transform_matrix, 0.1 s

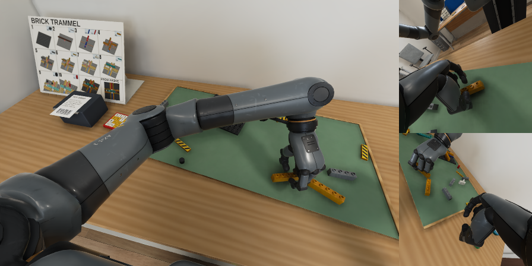R 382 -453 122, 0 0 -100, 90 44 1, 7, tips 17 30 108, 25 63 109, 6 44 75, -13 40 66. L 419 -162 27, 0 0 -100, 87 49 0, 10, tips 17 -28 107, 26 -64 109, 6 -44 75, -13 -40 67. Base. Camera 127 19 457, 66 16 -73, 24 -97 0
right matrix: -0.443 0.896 0.005 0.382 0.896 0.443 0.002 -0.453 0.000 0.006 -1.000 0.122; gripper: 0.007; thumb: 0.017 0.030 0.108; index: 0.025 0.063 0.109; middle: 0.006 0.044 0.075; ring: -0.013 0.040 0.066
left matrix: -0.490 0.872 0.003 0.419 0.872 0.490 0.002 -0.162 0.000 0.004 -1.000 0.027; gripper: 0.010; thumb: 0.017 -0.028 0.107; index: 0.026 -0.064 0.109; middle: 0.006 -0.044 0.075; ring: -0.013 -0.040 0.067
base: 0.000 0.000 0.000

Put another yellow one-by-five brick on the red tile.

right matrix: -0.443 0.896 0.005 0.382 0.896 0.443 0.002 -0.453 0.000 0.006 -1.000 0.121; gripper: 0.006; ring: -0.013 0.041 0.066
left matrix: -0.489 0.872 0.004 0.419 0.872 0.489 0.001 -0.162 -0.001 0.004 -1.000 0.020; index: 0.025 -0.065 0.109; middle: 0.006 -0.044 0.074; ring: -0.013 -0.040 0.066
